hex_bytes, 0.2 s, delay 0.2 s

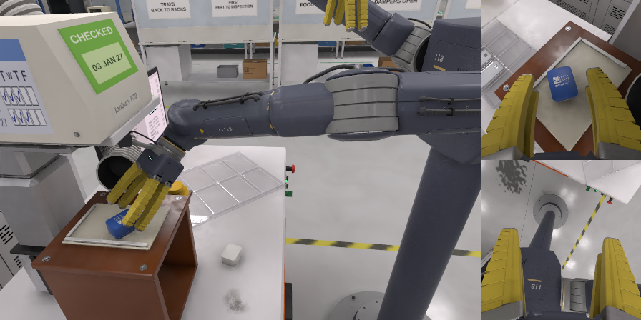R 257 104 828, 0 100 0, -13 0 99, 110. L -260 402 485, -60 65 -48, -62 1 79, 75. Camera 691, -2 50 86, 100 4 0

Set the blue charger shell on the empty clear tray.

8008008008008008000028047FA817800800800537
